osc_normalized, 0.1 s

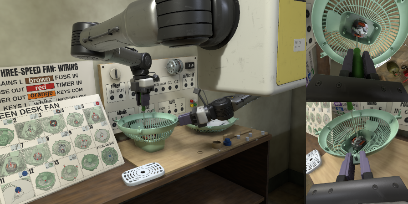R 435 -139 133, 74 62 -26, 64 -76 0, 16. L 557 -31 212, 0 0 -100, -100 -7 0, 19. Base. Camera -314 591 431, 77 -60 -20, -62 -78 -6

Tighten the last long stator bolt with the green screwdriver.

[0.000, 0.000, 0.000, 0.000, 0.000, 0.000, 0.81, -0.026, 0.000, -0.001, 0.001, 0.000, 0.313, 0.75, 0.000, 0.000, 0.000]
